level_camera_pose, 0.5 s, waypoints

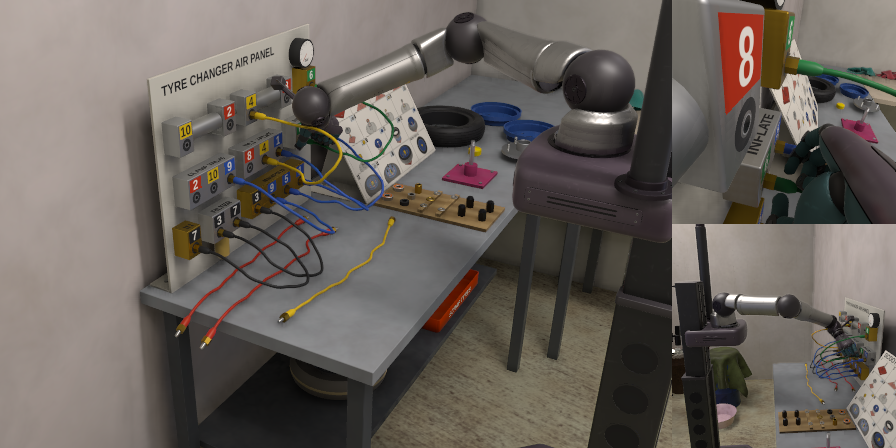R -62 620 1662, -33 85 42, 58 -17 80, 11, tips 18 28 106, 17 66 108, 6 43 74, -10 41 66, -22 39 59. Base. Camera 1616, 0 45 89, 100 -1 0
R485655665467585542558483580011t500500500i500500500m500500500r500500500l500500500 B500500500

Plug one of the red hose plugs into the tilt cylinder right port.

R480628634453586521513484598012i500501500m499500501r500499500
